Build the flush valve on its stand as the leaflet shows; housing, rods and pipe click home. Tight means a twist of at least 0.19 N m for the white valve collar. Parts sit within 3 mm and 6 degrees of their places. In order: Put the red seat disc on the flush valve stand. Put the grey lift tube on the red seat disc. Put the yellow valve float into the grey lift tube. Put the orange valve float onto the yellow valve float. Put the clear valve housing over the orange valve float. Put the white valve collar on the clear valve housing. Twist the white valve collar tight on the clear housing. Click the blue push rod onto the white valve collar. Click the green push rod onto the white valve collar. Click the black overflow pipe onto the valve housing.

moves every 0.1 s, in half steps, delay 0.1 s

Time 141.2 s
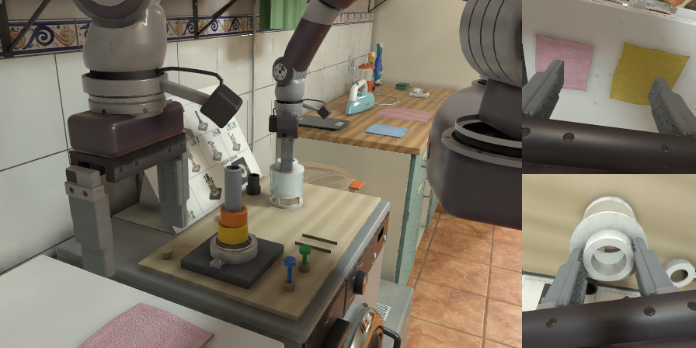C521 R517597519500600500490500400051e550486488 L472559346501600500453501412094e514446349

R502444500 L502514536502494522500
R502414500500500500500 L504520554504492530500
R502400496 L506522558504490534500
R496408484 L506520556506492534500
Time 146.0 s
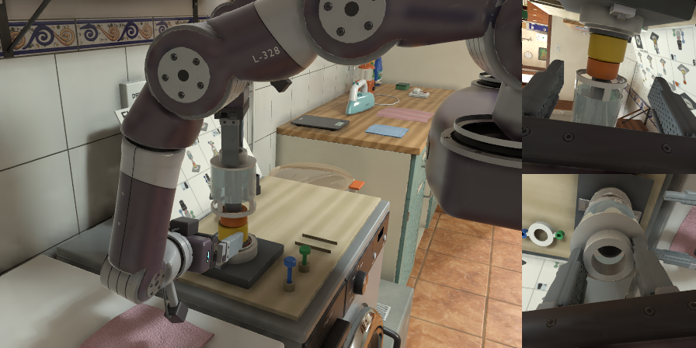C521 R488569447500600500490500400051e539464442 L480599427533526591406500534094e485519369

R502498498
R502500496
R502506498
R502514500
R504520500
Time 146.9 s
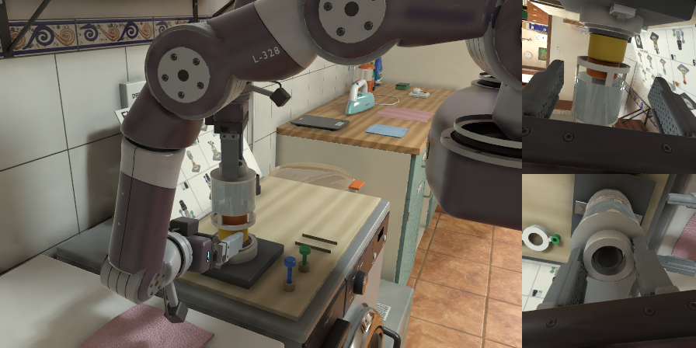C521 R487577446500600500490500400051e536470442 L481599427533526591406500534094e485519369

R504544500
R504540502
R502530500
R502524500
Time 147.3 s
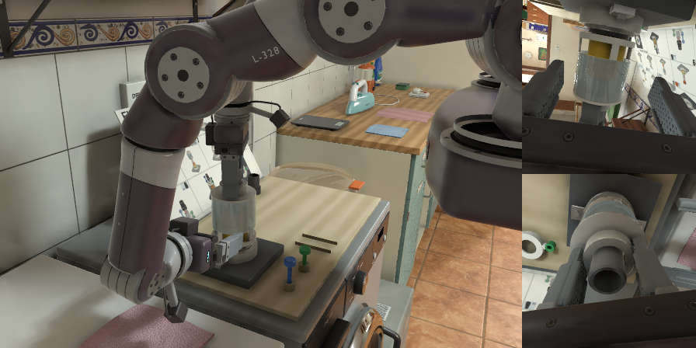C521 R487586446500600500490500400051e533476442 L480599427533526591406501534094e485519369

R504522500
R504522500
R504530500 L502498502
hold
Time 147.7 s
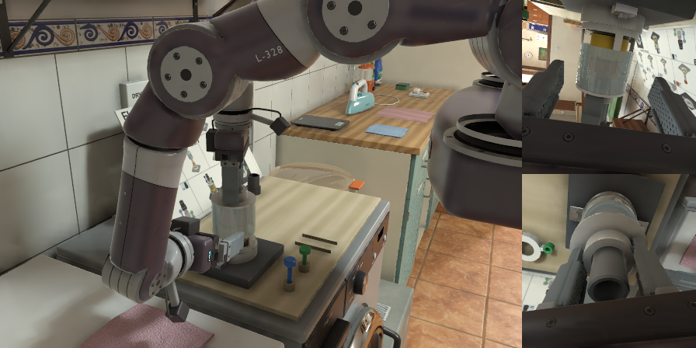C521 R487588447499600500490500400051e533478442 L481598427533526591406500534094e485519369

R504528498
hold
hold
hold
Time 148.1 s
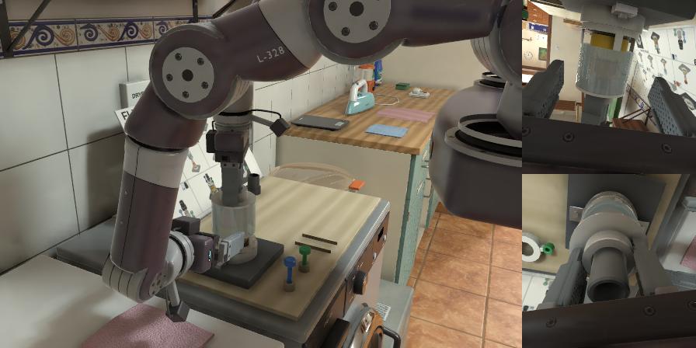C521 R487588447499600500490500400051e533478442 L481598427533526591406500534094e485519369

R504516498
R504508498
R504500498
R504494498
hold
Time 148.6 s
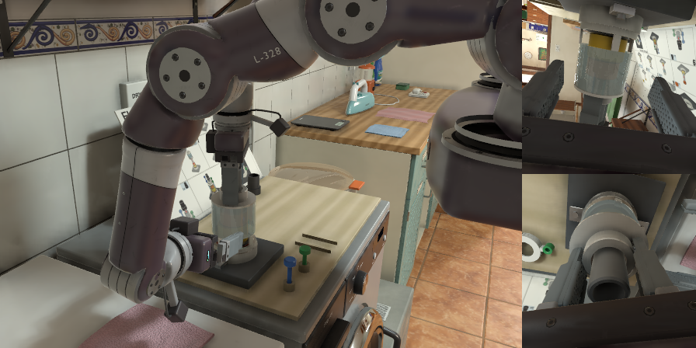C521 R487588447499600500490500401051e533477442 L480599427533526591406501534094e485519369

hold
R502496498 L516502520
R502498498 L526506542
R504500498 L532506558
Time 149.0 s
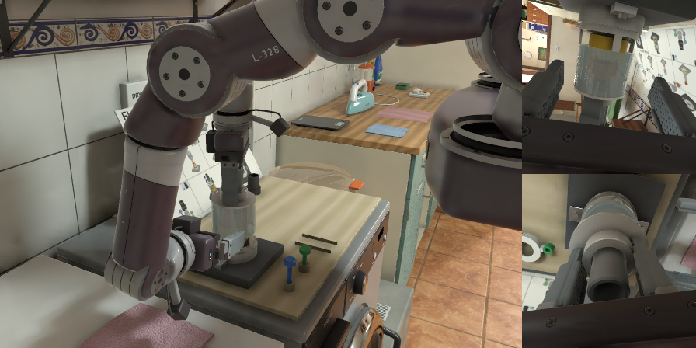C521 R487588447499600500490500401051e533477442 L483599432533526591406501534094e486519373

L530504560
L528502560
L524500558
L522498550
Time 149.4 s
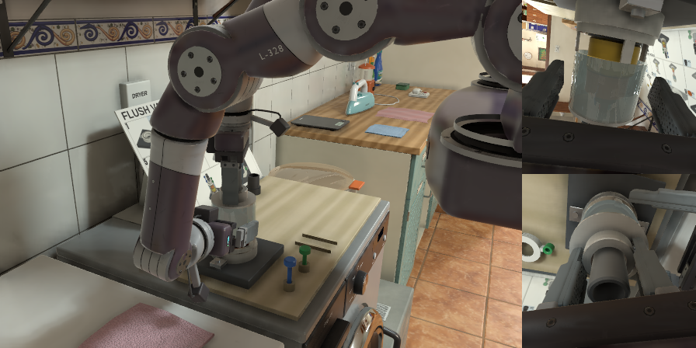C521 R487588447499600500490500401051e533477442 L488600444533526591406501534094e490520382

L518498540
L510498522
hold
hold
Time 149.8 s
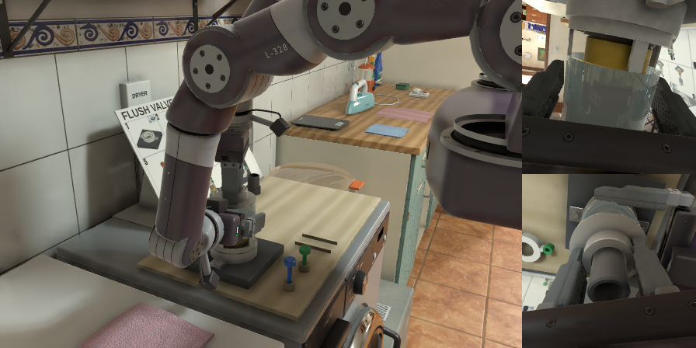C521 R487588447499600500490500401051e533477442 L490600450533526591406501534094e492520387

L502498498502500500460
L502498500502500500460
L502500500500500500490
L502500500500502502490
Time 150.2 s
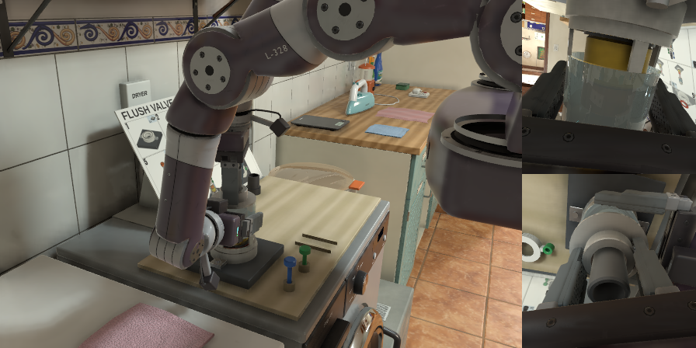C521 R487588447499600500490500401051e533477442 L490600450533525591406500534085e492520386

L502500500500502502490
hold
L502502500
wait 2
R504500498500498498517
hold
R502500498500500500500
hold
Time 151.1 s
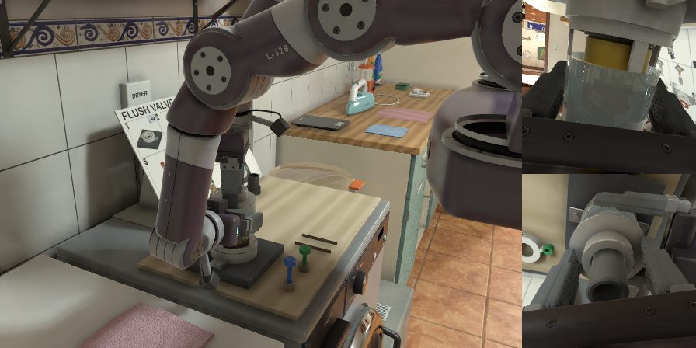C521 R488588446500600500490500400068e533477442 L490600450533525591406500534085e492520386

hold
hold
R502476500
R502450500
R500434500
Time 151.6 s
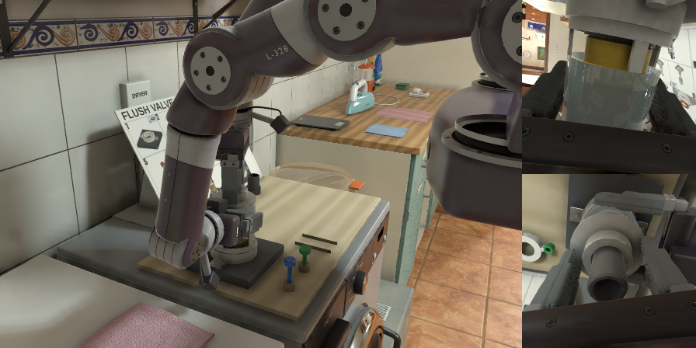C521 R488583446500600500490500400068e534474442 L490600450533525591406500534085e492520386

R500430500
R502422500500506500500
R500418504500512500514
R500428516500522498500
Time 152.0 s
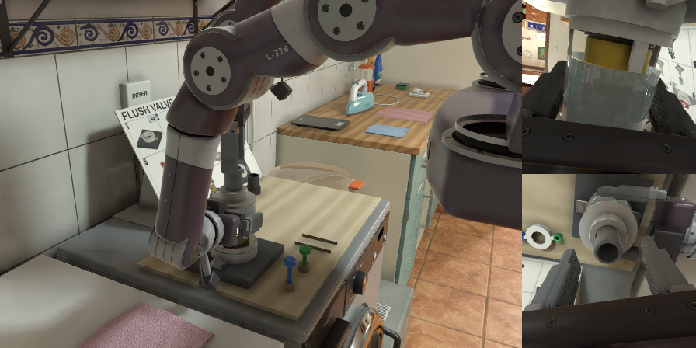C521 R488568446499600500486500401080e540464441 L490600450533525591406500534085e492520386

R500448530500530498500
R498484544500536500500
R496518552500538500500
R498542560500538500500
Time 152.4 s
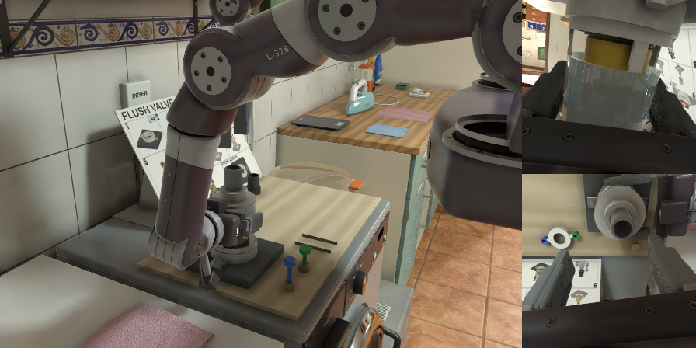C521 R487563455500600500463500407082e541462446 L490600450533525591406500534085e492520386

R498552564500536500500
R498558566500536500500
R498558568502536500500
R498560568502536502500
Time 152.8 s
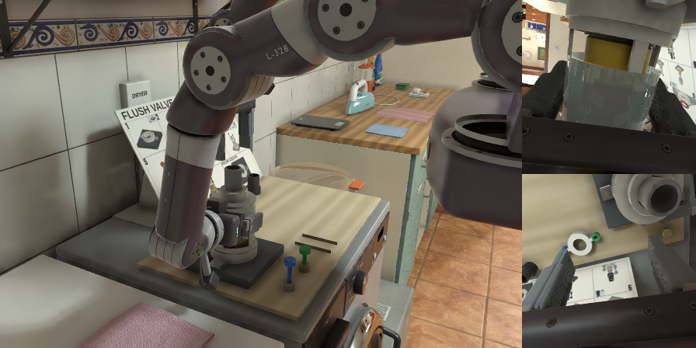C521 R486575468501600500440500420082e537472454 L490600450533526591406500534085e492520386

R498560568502536502500
R496564568502536502500
R496566568502538502500
R498574562502538502500
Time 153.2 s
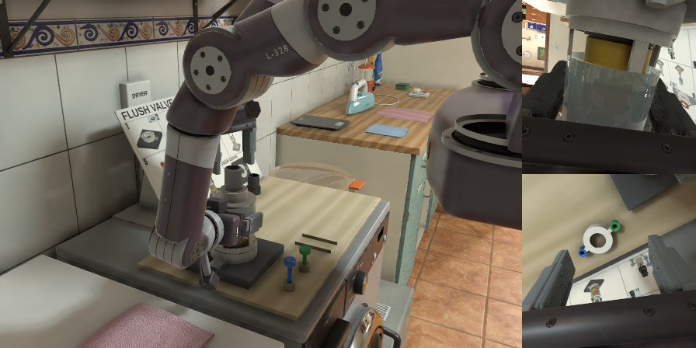C521 R485589483500600500421500439082e534486463 L490600450533526591406500534085e492520386

R498582552502536500500
R498590538502532500500
R498588526502528502500
R502572512502520502500e496568510
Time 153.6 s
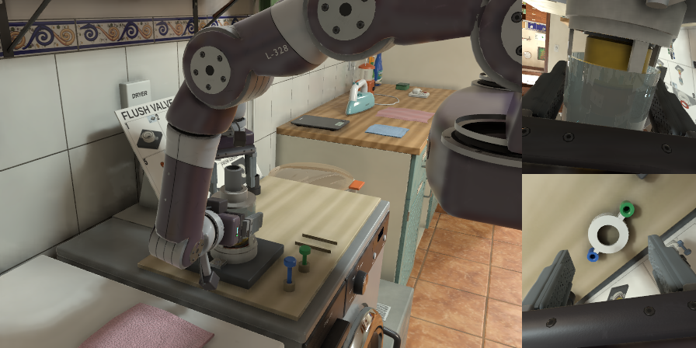C521 R484607492501600500408501460082e533505469 L490600450533526591406500534085e491520386

R502548504502518502500
R500524500502544502500
R498506500502574502500
R500500498502590502500
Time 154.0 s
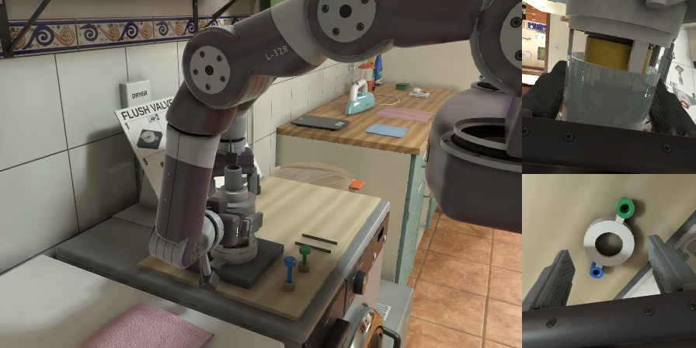C521 R484613492501600500400501491082e532511469 L490600450533526591406500534085e491520386

R502500498502588502500
R502498498500556502500
R502498500
R502498500500502500500
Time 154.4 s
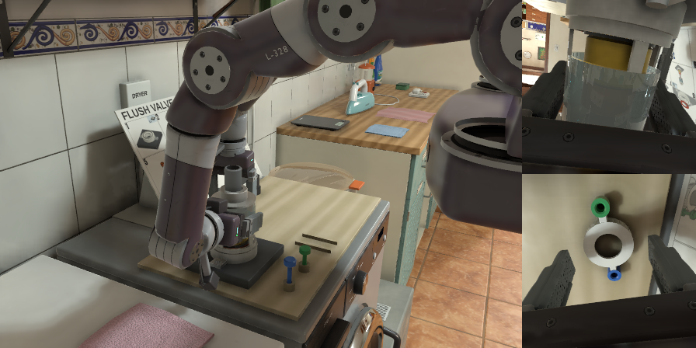C521 R484613492500600500405500532082e532511469 L490600450533526591406500534085e491520386

hold
hold
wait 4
R500500498
hold
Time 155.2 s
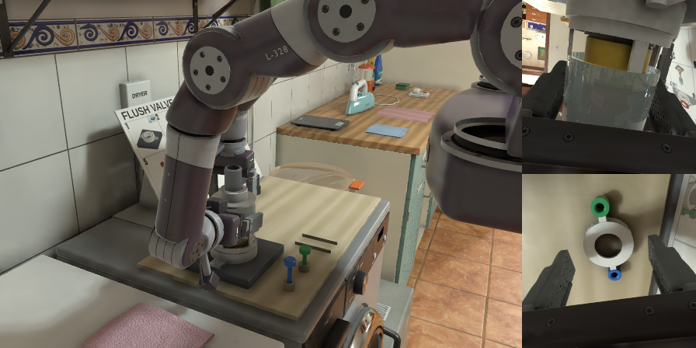C521 R484613492500600500405500532082e532511469 L490600450533525591406500534085e491520386

hold
hold
R504516500
R506536502
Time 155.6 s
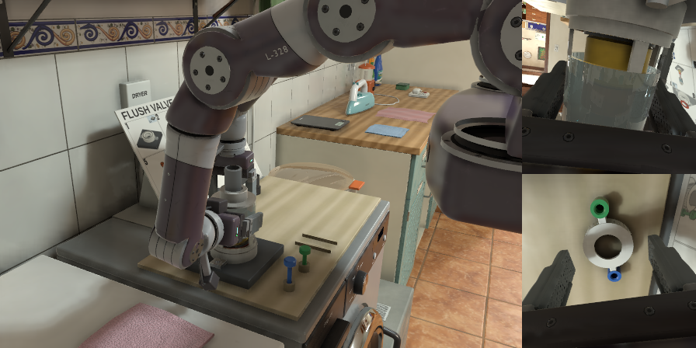C521 R484614492500600500405500532082e532512469 L490600450533525591406500534085e491520386

R506540502
R502528500
R502514500
hold
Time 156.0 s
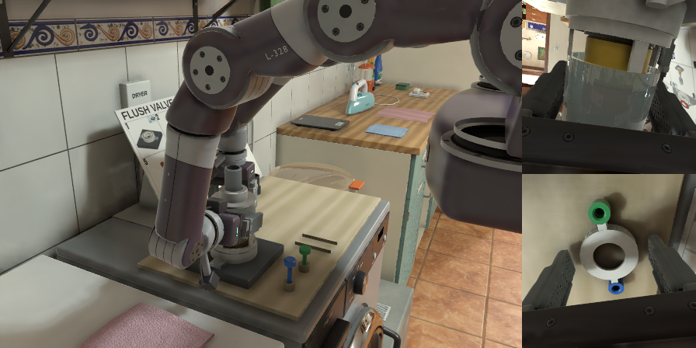C521 R485621492500600500405501532082e533519469 L490600450533526591406500534085e491520386

hold
R502498498500500500460
R502498498500500500460
R502498500500500500460
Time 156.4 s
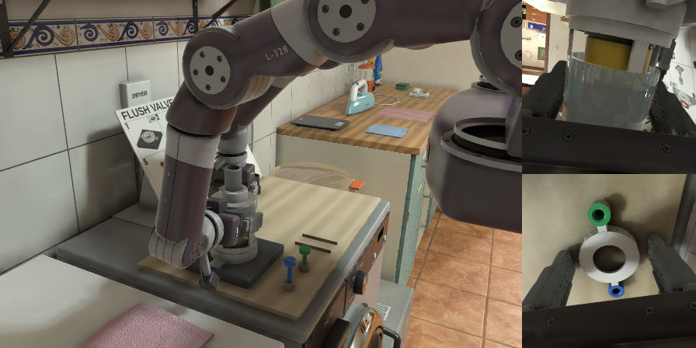C521 R485621492500600500405500532067e533519469 L490600450533525591406500534085e491520386

R502498500500500500460
R502498500500500500490
R502498498500500500490
R502498498500500500490
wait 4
R502472500
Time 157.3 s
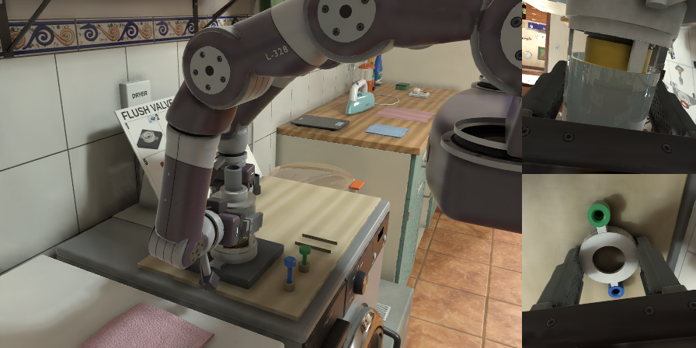C521 R485621492500600500405500532059e533519469 L490600450533525591406500534085e491520386

R500444500500496500500
R500414496500490500500
R504402486500484498500
R504396470500478498500
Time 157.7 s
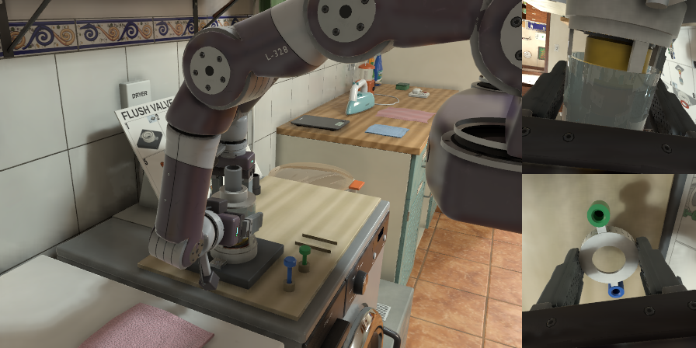C521 R485609492499600501404499528059e532503469 L490600450533525591406500534085e491520386

R506400454498472498500
R506404442498470498500
R506408436498470498500 L502504500
R506412432498468498500
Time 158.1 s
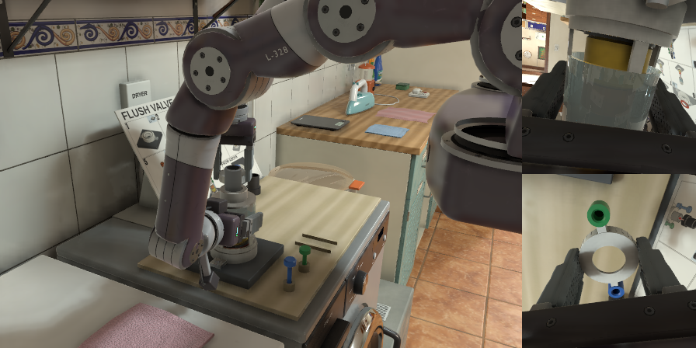C521 R485589482500600501400499509059e534482462 L490600450533525591406500534085e491520386

R506414432498468498500
R504414432500468498500
R504418430500466498500
R506432428498464498500
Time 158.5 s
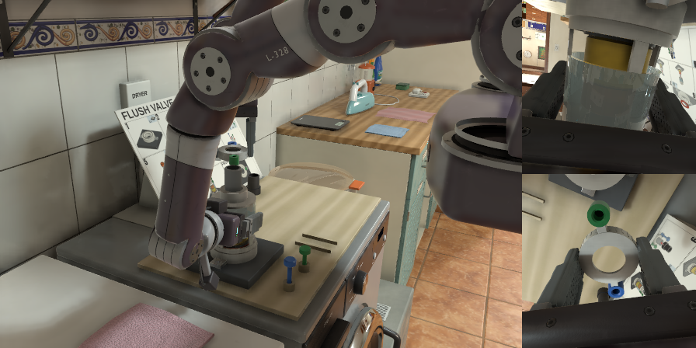C521 R486571468500600501401500486059e538467452 L490600450533525591406500534085e491520387

R506454426498464498500
R506486426498464498500
R504512432498468500500
R504528448498476500500
